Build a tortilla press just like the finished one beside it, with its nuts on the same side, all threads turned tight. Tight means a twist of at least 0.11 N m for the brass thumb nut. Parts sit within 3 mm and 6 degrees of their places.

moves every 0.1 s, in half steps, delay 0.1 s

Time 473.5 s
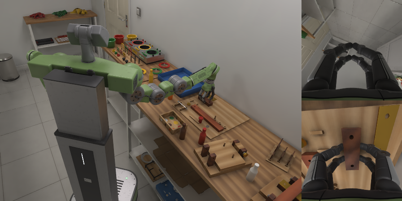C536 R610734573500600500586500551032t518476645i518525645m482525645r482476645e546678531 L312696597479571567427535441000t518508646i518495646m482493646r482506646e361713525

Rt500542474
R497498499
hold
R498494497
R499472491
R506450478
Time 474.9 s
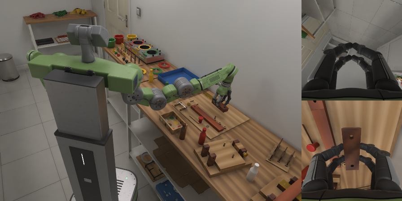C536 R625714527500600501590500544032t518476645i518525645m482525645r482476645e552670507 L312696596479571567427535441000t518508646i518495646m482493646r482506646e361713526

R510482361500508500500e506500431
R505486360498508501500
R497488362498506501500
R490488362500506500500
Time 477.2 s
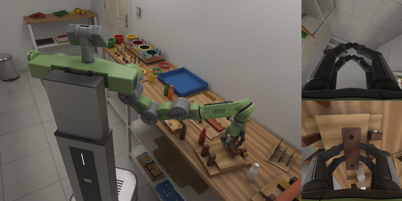C536 R614715445500600501595500530032t518476645i518525645m482525645r482476645e544674466 L312696596479571567427535441000t518508646i518495646m482493646r482506646e361713526

hold
R498502501
R499508503502498499500
R499510503
R500508500
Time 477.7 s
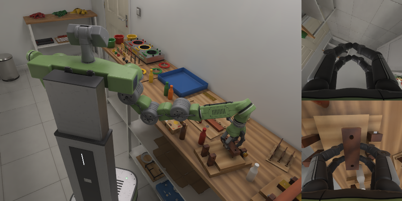C536 R615717445500600501595499531032t518476645i518525645m482525645r482476645e544676466 L312696596479571567427535441000t518508646i518495646m482493646r482506646e361713526

R497508499
R497510499
Rt500542475i500442454r500556458
R498510501 Lr500497499
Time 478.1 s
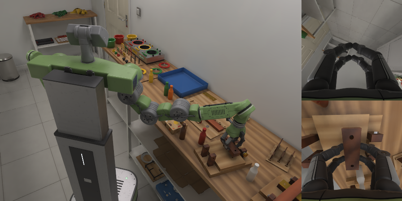C536 R615717445501600501595499531032t519476645i518525645m482525645r482476645e544676466 L311696596479571567427535441000t518508646i518495646m482493646r482506646e361713526

hold
hold
R498508501
R501506502
R499506503
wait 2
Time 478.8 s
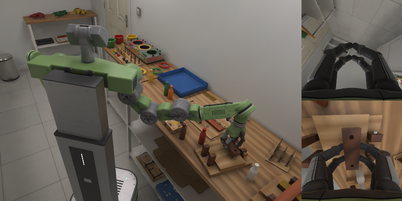C536 R615717445501600501595499531032t519476645i518525645m482525645r482476645e544676466 L311696596479571567427535441000t518508646i518495646m482493646r482506646e361713526

R497506502
hold
R496506500
hold
R497506499
hold
R499506498 Lm500504499
hold
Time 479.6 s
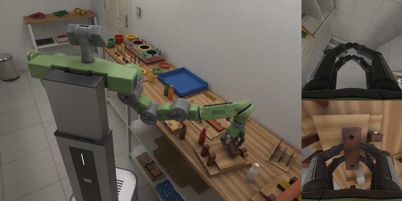C536 R615717445501600502595499531032t519476645i518525645m482525645r482476645e544676466 L311696596479571567427535441000t518508646i518495646m482493646r482506646e361713526

hold
R500504500 Lr500496498
R501504502 Lm500504498
hold
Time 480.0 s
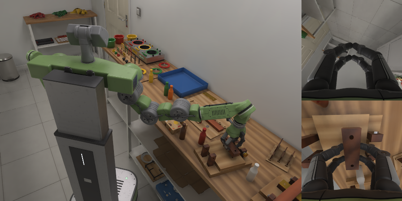C536 R615717445500600502595499531032t519476645i518525645m482525645r482476645e544676466 L311696596479571567427535441000t518508646i518495646m482494646r482506646e361713526

R499506503
hold
R498508501
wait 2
R498508501
hold
Lm500503499r500497499
hold
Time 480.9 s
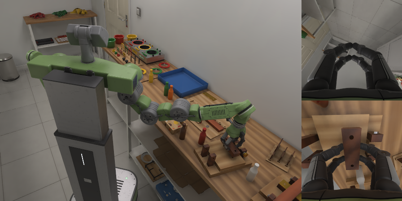C536 R615717445500600502595499531032t519476645i518525645m482525645r482476645e544676466 L311696596479571567427535441000t518508646i518495646m482494646r482507646e361713526

hold
R498506501
R499504503
hold
R499504505
R496504505
R495504503
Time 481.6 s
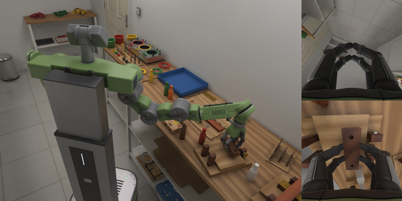C536 R615717446500600502595499531032t519476645i518525645m482525645r482476645e544676466 L312696596479571567427535441000t518508646i518495646m482494646r482507646e361713526

R494504501
R495504499
hold
R495504496
R497504495
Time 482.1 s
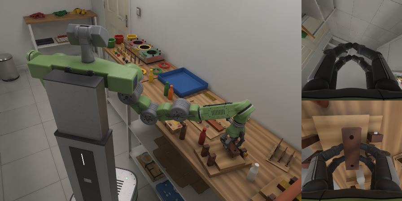C536 R614717445501600502595499531032t519476645i518525645m482525645r482476645e544676466 L312696596479571567427535441000t518508646i518495646m482494646r482507646e361713526

R500504496
R502504496
R503504498
R503504501 Lm500504498
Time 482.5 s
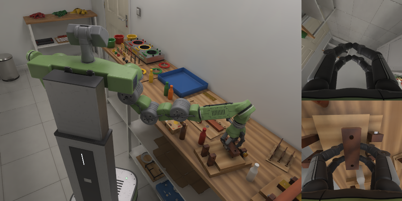C536 R615717445500600502595499531032t519476645i518525645m482525645r482476645e545676466 L311696596479571567427535441000t518508646i518495646m482494646r482507646e361713526

R501504502
R499504503
R500504504
R498506504
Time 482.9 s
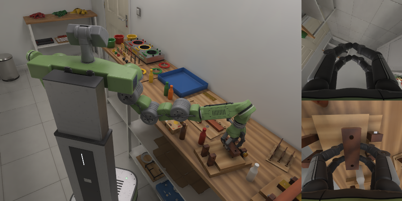C536 R615717445500600502595499531032t519476645i518525645m482525645r482476645e545676466 L311696596479571567427535441000t518508646i518495646m482494646r482507646e361713526

R496508500
hold
hold
hold
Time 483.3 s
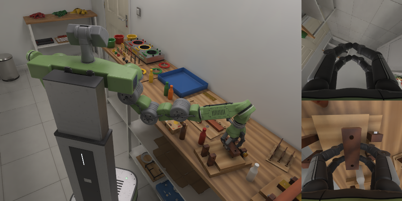C536 R615717445501600502595499531032t519476645i518525645m482525645r482476645e544676466 L311696596479571567427535441000t518508646i518495646m482494646r482507646e361713526

R498506501
R499504503
R499504505 Lm500503499
R497504507
R496504505
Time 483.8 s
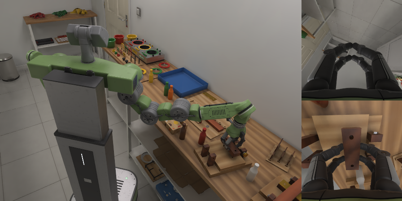C536 R615717446500600502595499531032t519476645i518525645m482525645r482476645e544676466 L312696596479571567427535441000t518508646i518495646m482494646r482507646e361713526

R493504504
R493504500
R493504497
R495504496
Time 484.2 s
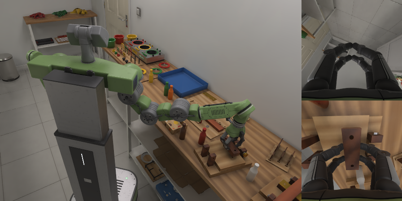C536 R614717446501600502595499531032t519476645i518525645m482525645r482476645e544676466 L312696596479571567427535441000t518508646i518495646m482494646r482507646e361713526

R496504493
R499504494
R500504493
R502504496
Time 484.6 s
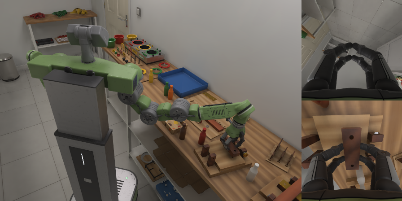C536 R615717445500600502595499531032t519476645i518525645m482525645r482476645e544676466 L311696596479571567427535441000t518508646i518495646m482494646r482507646e360713526

R503504498
R504504500
R504504502
R500504504
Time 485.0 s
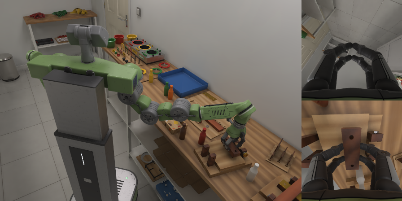C536 R615717445500600502595499531032t519476645i518525645m482525645r482476645e545675466 L311696596479571567427535441000t518508646i518495646m482494646r482507646e361713526

R499504505
R497506502 Lr500496498
R496508500
R496508500
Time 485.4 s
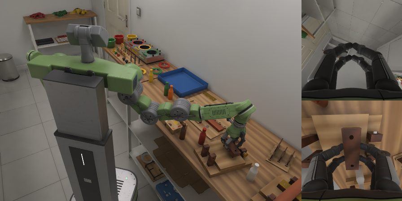C536 R615717445500600502595499531032t519476645i518525645m482525645r482476645e544676466 L311696596479571567427535441000t518508646i518495646m482494646r482506646e361713526

R496508500
hold
hold
R496502500
R496496500
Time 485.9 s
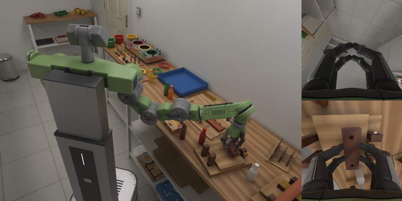C536 R615717445500600502595499531032t519476645i518525645m482525645r482476645e544676466 L312696596479571567427535441000t518508646i518495646m482493646r482506646e361713526

R497494499495498499500
R497492499492498498500
hold
hold
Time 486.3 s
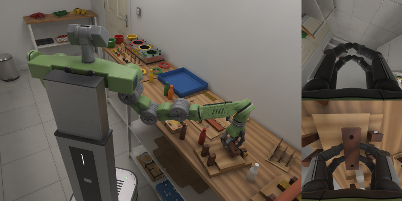C536 R615716445501600499595500532032t519476645i518525645m482525645r482476645e543676467 L312696596479571567427535441000t518508646i518495646m482493646r482506646e360713526

Lr500497499
hold
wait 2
R500500500
R500502500
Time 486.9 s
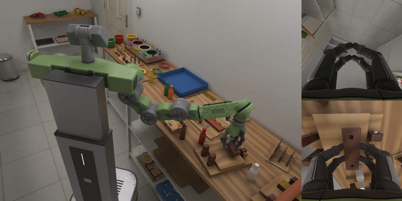C536 R615717445501600499595500532032t519476645i518525645m482525645r482476645e544676467 L312696596479571567427535441000t518508646i518495646m482494646r482507646e360713526

R499502498501500502500
R499504498
R497504499
R497506499
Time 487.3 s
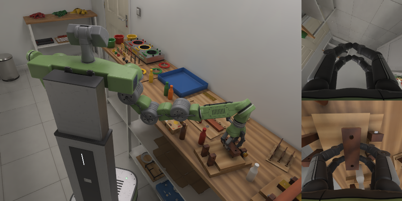C536 R615717445500600499595500532032t519476645i518525645m482525645r482476645e544676467 L311696596479571567427535441000t518508646i518495646m482494646r482507646e361713526

hold
Rm500443454r500556459
hold
hold
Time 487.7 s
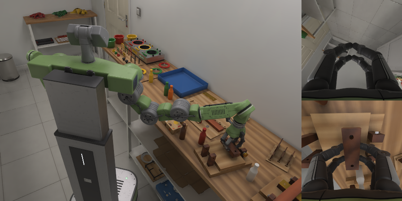C536 R615718445500600499595500532032t519476645i518525645m482524645r482476645e544677467 L312696596479571567427535441000t518508646i518495646m482494646r482507646e361713526

hold
R497506499
R497516499
R497522499502500499500
R498520501
